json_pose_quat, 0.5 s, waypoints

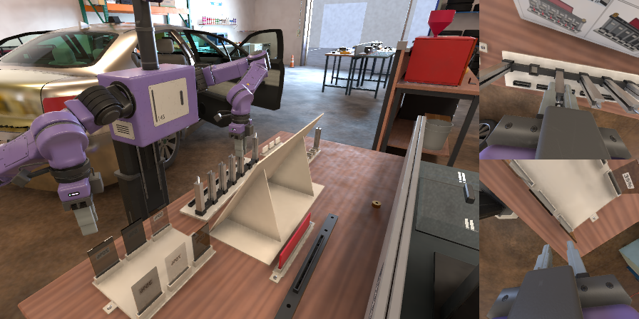R 321 -500 149, 0 0 -100, 81 -58 0, 30. L 404 55 113, 1 0 -100, 1 -100 0, 17. Base. Camera 837 -738 537, -43 78 -45, 88 48 -1
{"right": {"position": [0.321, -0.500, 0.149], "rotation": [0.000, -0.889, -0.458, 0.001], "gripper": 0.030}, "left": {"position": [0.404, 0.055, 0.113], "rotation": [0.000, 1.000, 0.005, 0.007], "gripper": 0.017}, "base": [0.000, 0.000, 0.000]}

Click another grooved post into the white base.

{"right": {"position": [0.320, -0.500, 0.149]}, "left": {"position": [0.404, 0.055, 0.118], "rotation": [0.002, 1.000, 0.005, 0.000], "gripper": 0.040}, "base": [0.000, 0.000, 0.001]}
